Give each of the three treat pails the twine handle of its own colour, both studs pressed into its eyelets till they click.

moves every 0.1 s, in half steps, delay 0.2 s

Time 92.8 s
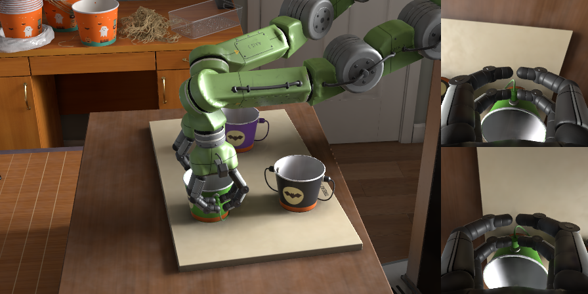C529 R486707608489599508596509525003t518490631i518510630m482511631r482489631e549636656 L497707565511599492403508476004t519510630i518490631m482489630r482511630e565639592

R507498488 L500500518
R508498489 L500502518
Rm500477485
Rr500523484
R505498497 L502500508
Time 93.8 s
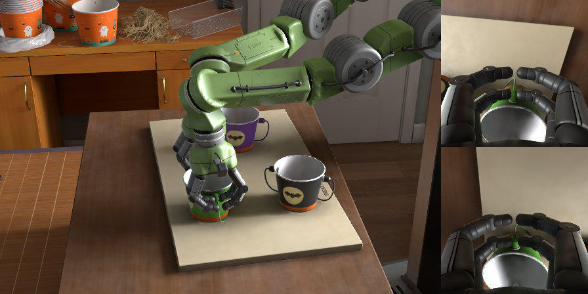C529 R486707607489599507596509525003t518490631i518510630m482511631r482489631e549636656 L497708566511599493403509476004t519510630i518490631m482489630r482511630e565639592

Rr500524484 L504498500500500500500
hold
L503498501r500474482
hold
Rt500495499i500505500m500481485r500519485 Lt500505500i500495500m500520484r500480484
R504500503t500491499i500509500m500486487r500514487 L504500503t500509500i500491500m500516485r500485486
R503502501i500509500m500488487r500512487 L503502505m500514486r500486486
Rt500495500m500489489r500511489 Lm500512488r500488488
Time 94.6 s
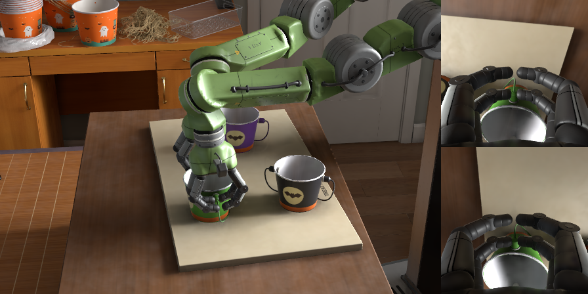C529 R486707607489599508596509525005t518489631i518510630m482511630r482489630e549636655 L497708566511599493403509476005t519511630i518489630m482489630r482511630e565639592

R502500499m500491491r500509491 L503500505m500511490r500489490
Rm500492494r500508494 L503500505m500510492r500490492
Rm500493496r500507496 Lm500509494r500491494
R504498500m500494497r500506497 L503498505m500507496r500492496
Rm500496499r500504499 Lm500506498r500494498
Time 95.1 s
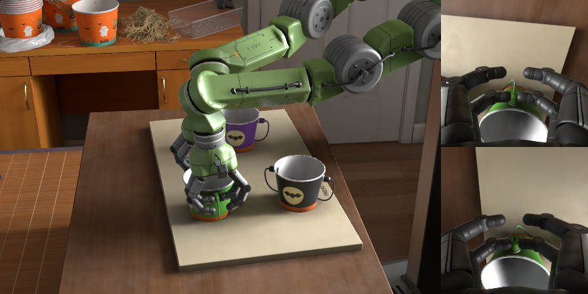C529 R486709607489599508596509525022t518481630i518519630m482512625r482488625e548635655 L497709566511599493403509476022t519519630i518481631m482489625r482512625e565639592

R504496503m500497500r500503500 Lm500505499r500495499
Rm500498501r500502501 L502498504m500504500r500496500
Rm500499501r500501501 Lm500503500r500497500
Rm500500501r500500501 L504498503m500501501r500499501
Rm500501502r500498502 Lm500500501r500500501
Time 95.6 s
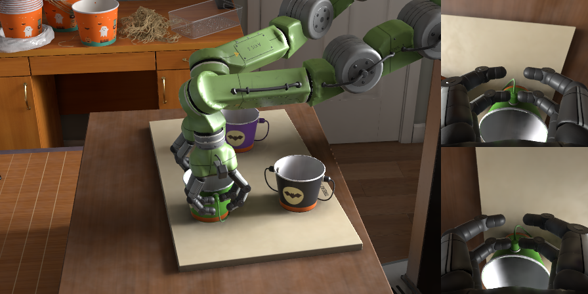C529 R486709607489599508596509525022t518481630i518519630m482513627r482488627e549636655 L497709566511599493403509476022t519519630i518481631m482488626r482512626e565639592

Rm500502502r500497502 Lm500499502r500501502
Rm500503502r500497502 Lm500498502r500502502
R503484505m500504502r500496502 L503486501m500497502r500503502
R505456511m500504501r500496501 L502456495m500497501r500504501
R513430518 L507428492m500496501r500504501
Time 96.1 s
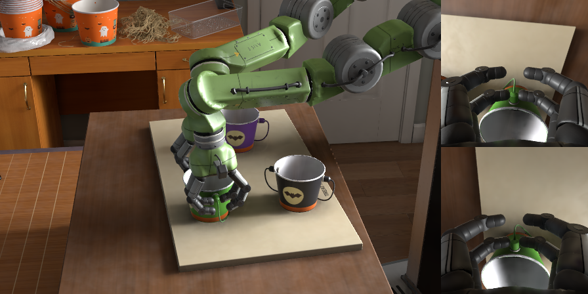C529 R486709607489599508596509525022t518481630i518519630m482515629r482485629e549635655 L497709566511599493403509476022t519519630i518481631m482486629r482514629e565639592

R526414525m500502500 L523412493
R537410531 L539410497r500502501
R544416532 L548416499
R543430528 L549430501m500499500r500501500
R534446524 L540446501
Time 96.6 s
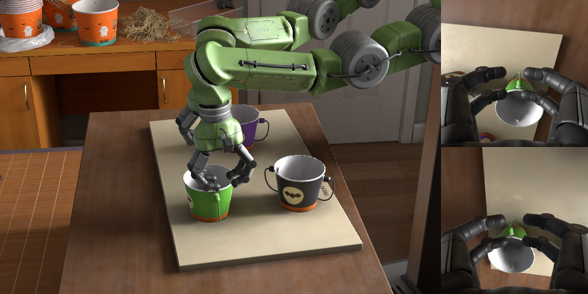C529 R492689612488599507596510525022t518481630i518519630m482519630r482481630e555638662 L502689564510599492403507476022t519519630i518481631m482482630r482518631e571636592

R523464516 L527462500
R511484508501502497500
L504496503
hold
hold
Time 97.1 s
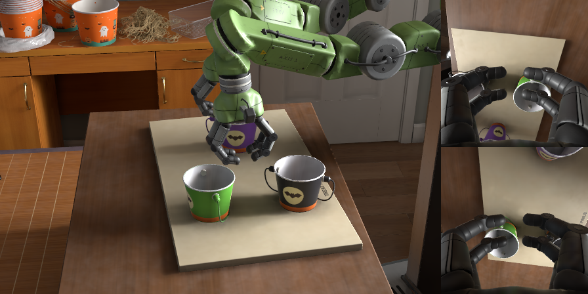C529 R498678616489599507596509525022t518481630i518519630m482519630r482481630e558636664 L509678564510599493403508476022t519519630i518481631m482481630r482519630e575633593

hold
hold
R506498504 L505498502
hold
hold
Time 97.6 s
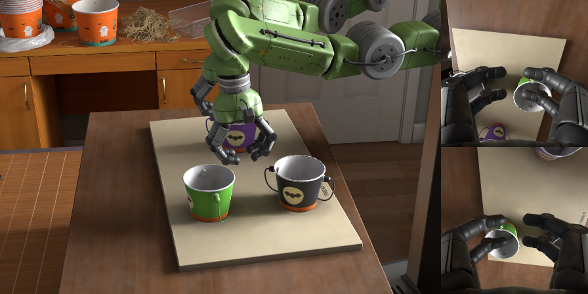C529 R498678616489599507597509524022t518481630i518519630m482519630r482481630e558636664 L509678565511599493403509476022t519519630i518481631m482481630r482519630e575632593

hold
hold
hold
hold
hold
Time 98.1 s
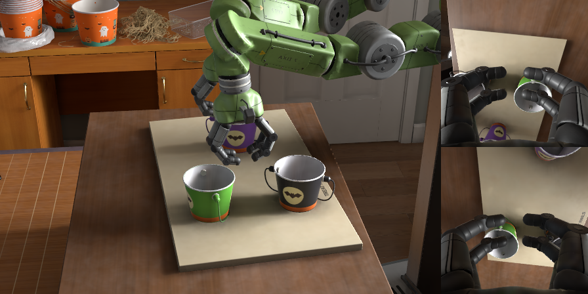C529 R498678616489599507597509525022t518481630i518519630m482519630r482481630e559636664 L510679565511599493403509476022t519519630i518481631m482481630r482519630e575633593

hold
hold
hold
